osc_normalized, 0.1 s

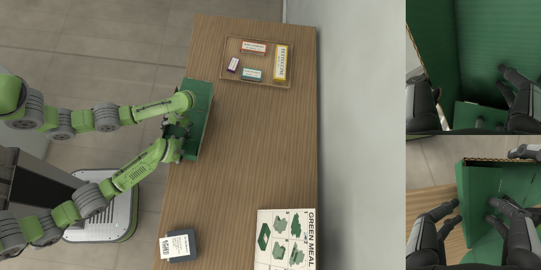R 554 160 865, 16 29 -94, 19 93 32, 54, tips 19 -34 147, 18 36 147, -18 32 147, -18 -31 147. L 538 274 829, -21 -9 -97, 96 -23 -18, 91, tips 18 53 146, 18 -54 147, -18 -54 146, -18 54 147. Base. Camera 639 -213 2089, 2 34 -94, 100 -2 1

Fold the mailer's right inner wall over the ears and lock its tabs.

[0.001, -0.008, -0.035, -0.003, 0.002, 0.000, 0.39, 0.000, 0.034, -0.006, 0.000, -0.028, -0.006, 0.000, -0.028, -0.006, 0.000, 0.035, -0.006, 0.000, 0.000, 0.000, 0.000, 0.000, 0.000, -0.69, 0.000, 0.000, 0.000, 0.000, 0.000, 0.000, 0.000, 0.000, 0.000, 0.000, 0.000, 0.000, 0.000, 0.000, 0.000]
